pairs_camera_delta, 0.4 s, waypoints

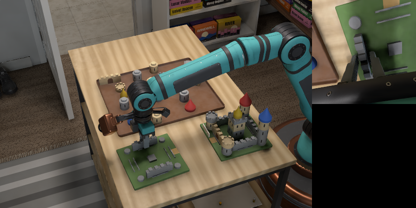R -43 140 1549, 3 75 66, 38 60 -70, 26. Camera 1165, -4 -75 -66

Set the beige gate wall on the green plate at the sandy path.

position x=-5 y=-28 z=-12 rotation rx=+0.0 ry=+0.1 rz=-0.1
